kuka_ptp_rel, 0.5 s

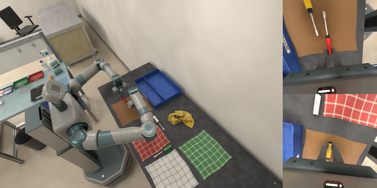R joints 87 29 -86 112 88 -94 -12, 537 -90 54, 0 0 -100, -100 -8 0, 21. L joints 85 35 -83 123 88 -96 -2, 486 126 56, -1 0 -100, -100 0 1, 21. Torso joints 621. Base. Camera 322 -797 1150, 23 60 -77, 85 -50 -13

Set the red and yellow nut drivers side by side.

R: PTP_REL {A1 -1.37, A2 -1.37, A3 -2.56, A4 0.39, A5 -2.35, A6 2.19, A7 4.34}
R: GRIP(0.0)
L: PTP_REL {A1 -1.44, A2 -2.87, A3 -2.55, A4 -3.66, A5 -3.01, A6 2.16, A7 -0.77}
L: GRIP(0.0)
SET_torso({t1 -0.9})
